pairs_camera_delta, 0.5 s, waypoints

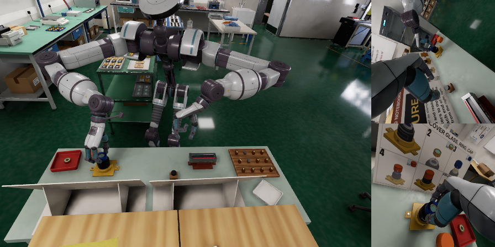R -408 155 925, -4 78 62, -29 59 -75, 39, tips 23 26 153, 30 86 154, 6 85 154. L -6 59 914, -4 97 22, 99 1 11, 23, tips 22 -28 154, 22 -88 155, 9 -54 92. Camera 826, 7 -78 -62

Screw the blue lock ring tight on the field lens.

R: position x=-3 y=+1 z=+0 rotation rx=-2.8 ry=+36.8 rz=+31.2 grip=+2 thumb thumb_x=+0 thumb_y=+0 thumb_z=+0 index index_x=+0 index_y=+1 index_z=+0 middle middle_x=+0 middle_y=+1 middle_z=+0 | L: position x=+0 y=+1 z=+0 grip=+1 thumb thumb_x=+1 thumb_y=-1 thumb_z=+0 index index_x=+0 index_y=+0 index_z=+0 middle middle_x=+0 middle_y=+0 middle_z=+0
